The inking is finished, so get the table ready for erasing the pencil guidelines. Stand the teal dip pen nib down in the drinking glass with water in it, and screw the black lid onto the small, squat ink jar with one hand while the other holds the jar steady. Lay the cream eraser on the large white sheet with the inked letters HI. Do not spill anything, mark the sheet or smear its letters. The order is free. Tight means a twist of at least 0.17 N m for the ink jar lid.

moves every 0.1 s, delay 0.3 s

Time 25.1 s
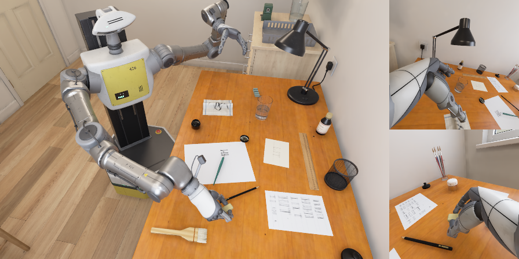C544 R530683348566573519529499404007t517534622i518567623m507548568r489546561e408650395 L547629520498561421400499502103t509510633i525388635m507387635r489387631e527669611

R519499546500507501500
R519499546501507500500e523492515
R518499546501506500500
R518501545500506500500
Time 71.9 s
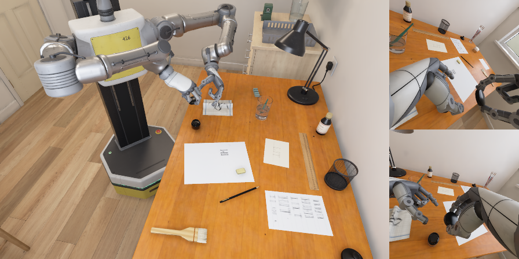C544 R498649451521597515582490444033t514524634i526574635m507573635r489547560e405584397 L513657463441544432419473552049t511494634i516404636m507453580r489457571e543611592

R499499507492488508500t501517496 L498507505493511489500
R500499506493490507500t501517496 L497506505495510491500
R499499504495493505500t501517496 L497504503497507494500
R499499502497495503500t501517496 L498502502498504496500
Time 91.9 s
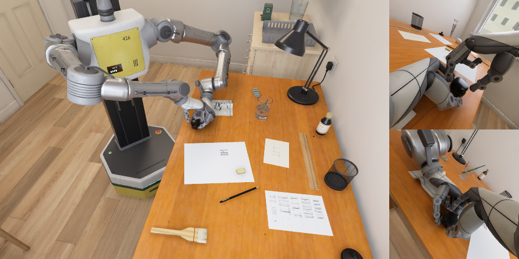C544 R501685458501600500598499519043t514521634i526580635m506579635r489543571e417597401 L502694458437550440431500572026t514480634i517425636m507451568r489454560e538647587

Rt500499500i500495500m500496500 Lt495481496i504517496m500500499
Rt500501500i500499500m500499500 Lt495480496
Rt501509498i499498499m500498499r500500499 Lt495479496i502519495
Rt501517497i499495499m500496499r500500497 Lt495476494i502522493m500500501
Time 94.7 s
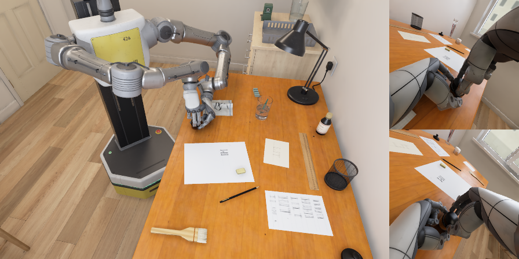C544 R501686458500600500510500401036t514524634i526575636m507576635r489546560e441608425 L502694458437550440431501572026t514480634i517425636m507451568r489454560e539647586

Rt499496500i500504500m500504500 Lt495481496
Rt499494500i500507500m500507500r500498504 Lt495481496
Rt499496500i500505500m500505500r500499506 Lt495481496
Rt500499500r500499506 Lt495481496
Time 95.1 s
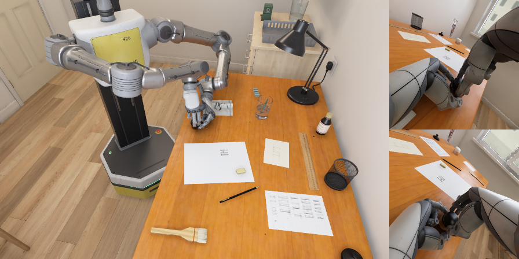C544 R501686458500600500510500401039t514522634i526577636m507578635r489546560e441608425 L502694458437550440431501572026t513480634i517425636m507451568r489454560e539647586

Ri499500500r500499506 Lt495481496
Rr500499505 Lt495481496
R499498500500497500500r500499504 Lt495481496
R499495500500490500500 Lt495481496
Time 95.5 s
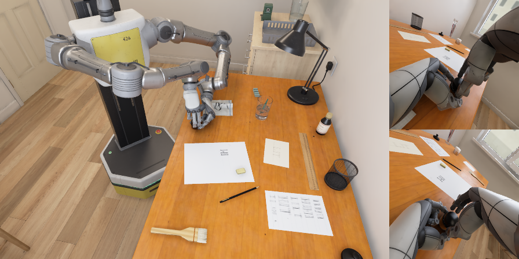C544 R501686458500600500510500401048t513519634i526582636m507583635r489544567e441608425 L502694458437550440431501572026t513480634i517425636m507451568r489454560e538647587

R499494500500480500500r500500501 Lt495481496
R499496500500468499500 Lt495481496
R498498500500459499500 Lt495481496
R498498500500455500500 Lt495481496
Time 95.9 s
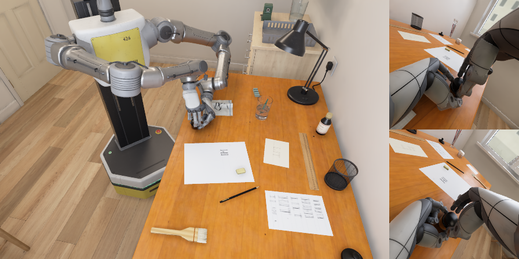C544 R501685458500600500526500404047t513519634i525582636m507583635r489544571e439605423 L502694458437550440431501572026t513480634i517425636m507451568r489454560e539647586

R499498500500455500500 Lt495481496
R499499500500455500500 Lt495481496
R498499500500455500500 Lt495481496
R498499500501455500500 Lt495481496
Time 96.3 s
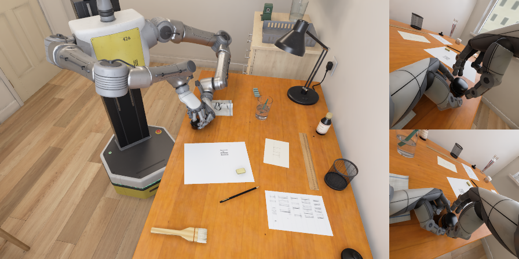C544 R501684458500600499574500433047t513519634i525582636m507583635r489544571e432600415 L502694458437550440431501572026t513480634i517425636m507451568r489454560e539647586

R498500500501459500500 Lt495481496
R500502499501470499500 Lt495481496
R500503499501481499500 Lt495481496
R500502500 Lt495480496i502519495r500500501
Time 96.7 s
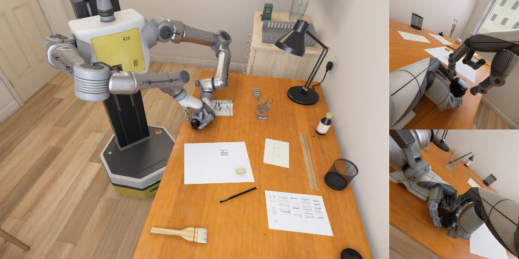C544 R500685458499600498600501502047t513519634i525582636m507583635r489544571e419595404 L502694458438550440431501572026t513480634i517425636m507451568r489454560e539647587

R499501501501498500500 Lt495476495i503523494
Lt495472493i503526491
Rt501503500i500497500m501499501 Lt495469492i503530490
Rt501505500i500494500m501496501 Lt496466491i504532488
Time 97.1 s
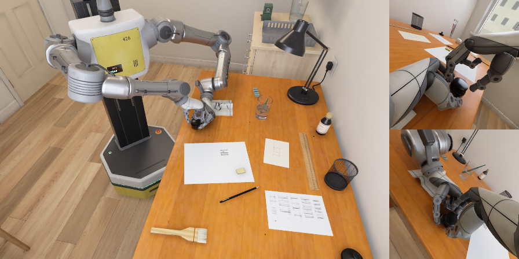C544 R501686457501600499598500519046t513519634i525582636m506581635r489544571e417596402 L502694458437550440431500572026t514480634i517425636m507451568r489454560e538647587

Rt501505500 Lt496463489i505535486
R499500500t501505500i500494500m500495500 Lt495466490i505532488
Rt500499500i500494500m500495500 Lt495464489i500533487
Ri500494500m499500500 Lt495464489
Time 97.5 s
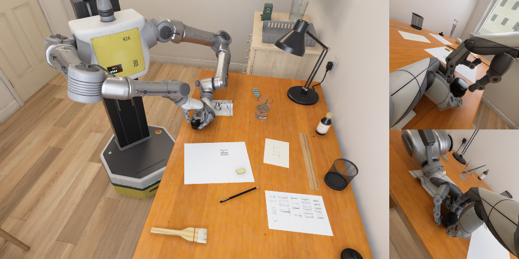C544 R501686458500600499598500519038t514522634i525577636m507576635r489544571e417596402 L502694458437550440431500572025t514480634i522426636m507451568r489454560e538647587

Rt500505499i500498499m500501500 Lt495465489i491530488
Rt501514498i500498499m499500500r500500498 Lt496465489i488528489
Rt502520496i499495498m500496499r500500497 Lt497465489i491530488
Rt502519496i499492498m499492497r500500497 Lt497465489i501534486
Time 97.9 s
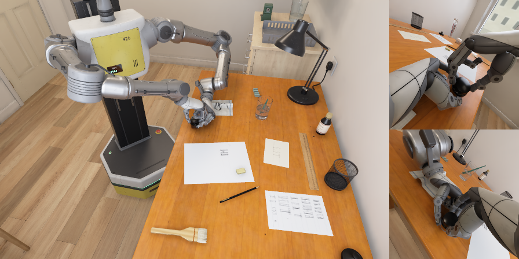C544 R501685458501600499598499519036t514521634i526573636m507572635r489544571e417596402 L502694458437550440431500572024t514479634i530427636m507451568r489454560e539647586

R498499501500502500500t501518496i499489497m500490496r500500497 Lt497465489i503535486
R499499501500505500500t501517496r500500497 Lt497464489i500534487
R499502500500513500500t501518496m500493498r500500497 Lt497465489i492531488
R499501501500527500500t501518496r500501497 Lt497467491i502531488
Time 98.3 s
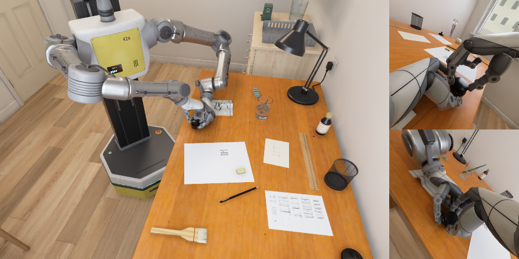C544 R500686458500600499598500518033t514524634i526574635m507572634r489544568e417596402 L502694458437550440431500572024t514479634i529426636m507451568r489454560e539646586

R499498501500538500500t501518496i498490498r500501497 Lt497463489i506535486
R499498501500542499500t501518496r500501497 Lt497464489i503534486
R500500501500542499500t501518496r500501497 Lt496465490i499531488
R500500501499542500500t501518496 Lt495474493i499524492m500500499r500499499
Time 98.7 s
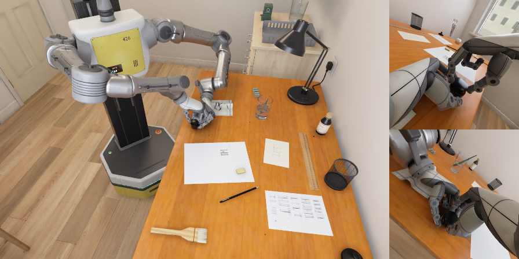C544 R500686458500600500598500482033t514524634i526574635m507573635r489545564e421598405 L502694458437550440431501572025t514480634i522426636m507451568r489454560e539646587

R499499501499542500500t501518496r500501498 Lt494482496i500517495
R499498502499542500500t501518496r500501499 Lt495478495i504521494
R499499501499543500500t501518496 Lt494478495
R499499501500542500500t501518496 Lt495480496i501519495
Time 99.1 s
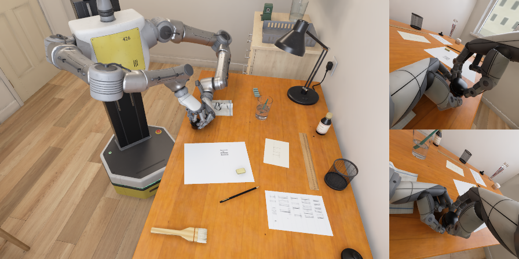C544 R501686457500600501568500427033t514524634i526574635m507573635r489546561e431602414 L502693458437550440431501572026t514480634i518425636m507451567r489453560e539646587

R499499500500535500500t501518496 Lt495476495i501522493r500501500
R499499500499519500500t501518496 Lt495473494i502526492m500500501
R499498501499506500500t501518496 Lt495470492i503529490
R499498501t501518496 Lt496467491i504532488
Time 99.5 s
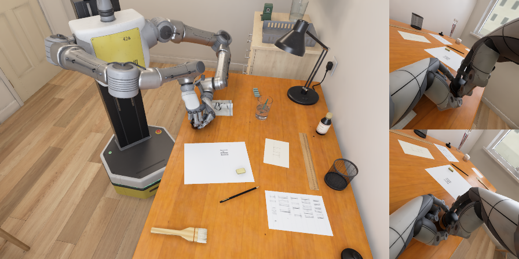C544 R501686458501600500516500401033t514524634i526574635m507573635r489546560e440608424 L502693458437550440431500572026t514480634i518425636m507451567r489453560e539647586

Rt501514497i499493498m500494498 Lt496464489i503535486
Rt501514497 Lt496464489
Rt501513498i499494499m500495499 Lt496465490i498533487
Rt500506499i500498500m500498500 Lt496466490i495532487
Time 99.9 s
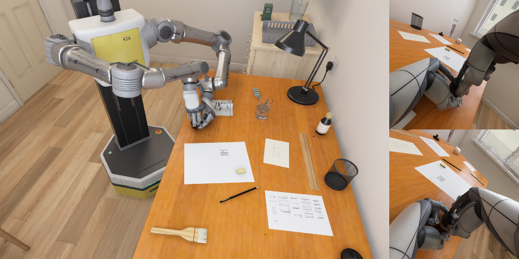C544 R501686458500600499511499401033t514524634i526574635m507573635r489546560e441608425 L502694458437550440431500572025t514479634i522425636m507451568r489454560e539646586

Rt500501500i500501501m500501501 Lt496466490i490531488
Ri501503501m500503501 Lt498465490i484527490r500500501
Rt500501500i500502500 Lt498467490i492531488
Rt500499499i500501499m500500499 Lt498466490i502534487
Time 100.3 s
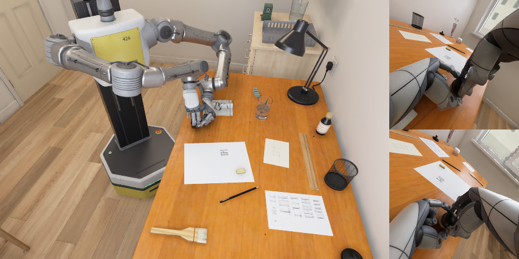C544 R500686458501600499510499401035t514521635i526573635m506572635r489546560e441607426 L502694458437550440431500572024t514478634i529426636m507451568r489454559e539646586

Rt500498499i500502499m500501499 Lt498465490i504536486
Rt499495500i499507500m500506500r500499502 Lt498464490
Rt499496500i499508500m500508500r500499506 Lt497464489
Rt500498500i500505500r500499506 Lt496470492i503529490m500500499
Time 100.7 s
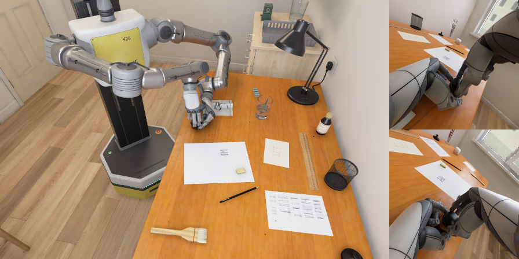C544 R501686458500600499511499401038t514522634i526576635m506576635r489546560e441608425 L502693458437550440431501573025t514480634i516425636m507451568r489454560e539647587

Ri500501500m500502500r500499506 Lt494478495i501521494r500499499
R499497500500494500500r500499505e497501495 Lt495481496i500517495
R499494500500486500500r500498505 Lt494481496
R499495500500474500500r500499503 Lt495481496
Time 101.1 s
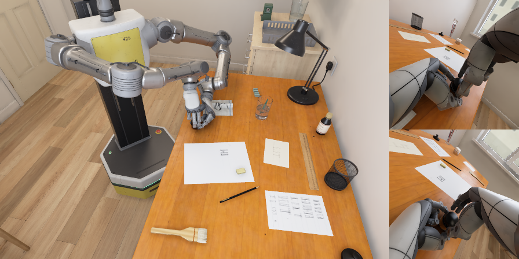C544 R501686458500600500511499401048t513519634i526583635m506584635r489545566e441608425 L502694458437550440431501572026t514480634i520425636m507451567r489453560e539647587

R498497500500462500500 Lt495480496
R498498500500456500500 Lt495480496m500500501r500501501
R498499500500455500500 Lt495481496
R499499500500455499500 Lt495481496
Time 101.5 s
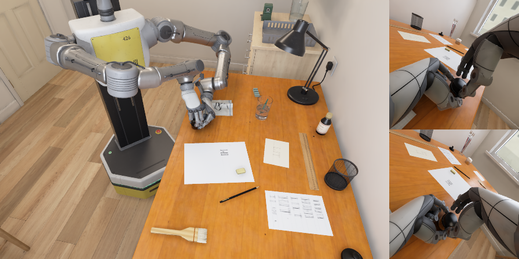C544 R501685458500600500547500412048t513519634i526583635m506583635r489543571e436603419 L502694458437550440431501572026t513481634i518425636m507451567r489453559e538647586

R499499500500455499500 Lt495480496
R498499500501455500500 Lt495480496
R498499500501455501500 Lt495480496
R499501499501464500500 Lt495481496
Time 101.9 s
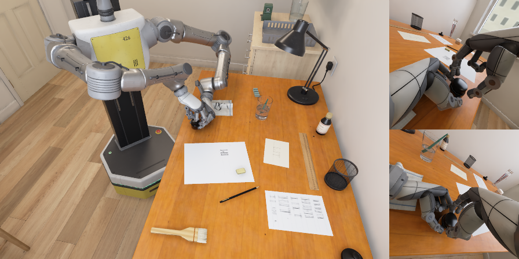C544 R501685458500600499592499462048t513519634i525583635m506583635r489543571e425598408 L502694458438550440431501572026t513481634i518425636m507451568r489454560e538647587

R500503499501476499500 Lt495480496
R500503500501487499500m501501500 Lt495479496i502519495
Lt495476494i502522493
R499501501501499500500 Lt495472493i502526492
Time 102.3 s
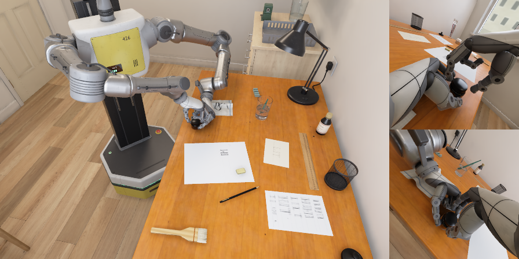C544 R501686457500600499599500515047t513519634i525583635m506581635r489543571e418596402 L502694458438550440431501572026t513481634i518425636m507451568r489454560e538647587

R499501501t500501500i500499500m501501501 Lt496469492i503529490
Rt501504500i500496500m501497501 Lt496466490i503532488
Rt501505500i500495500m500497501 Lt497463489i504534487
Ri500495500m500496500 Lt495465489i504533487
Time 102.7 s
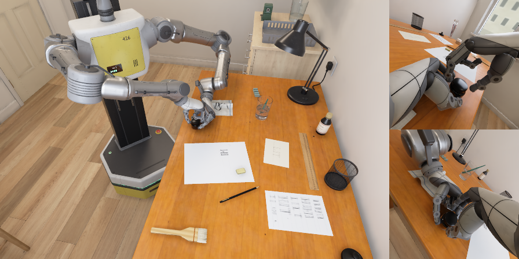C544 R501686457501600499598499519046t513519634i525583635m506580635r489543571e417596402 L502694458437549440431500572026t513480634i518426636m507451568r489454560e538647587

Rt501504500i500495500m500495500 Lt495464490i506534487
Ri500496500m501500500 Lt495465489
Rt500499500i500495500m500503500 Lt495466490i496530489
Rt500501500i500499500m500499500 Lt495464489i498532487
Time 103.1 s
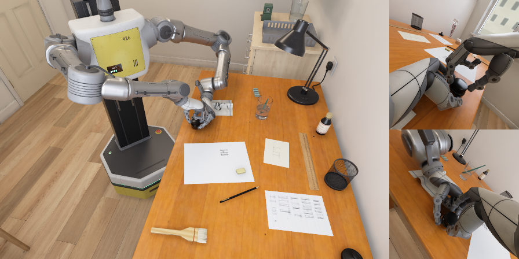C544 R501686458501600500598499519036t514523634i525577635m507574635r489543571e417597402 L502694458437550440431500572025t514479634i525426636m507451568r489454560e538647587

Rt501508499i500497499m499495499r500500499 Lt495464489i499533487
Rt501516497i499495498m500493498r500500497 Lt495464489
Rt502520496i499493498m500494498 Lt495465489i493531488
R499502499500503501500t502519496m500495499r500500497 Lt496465489i490530488
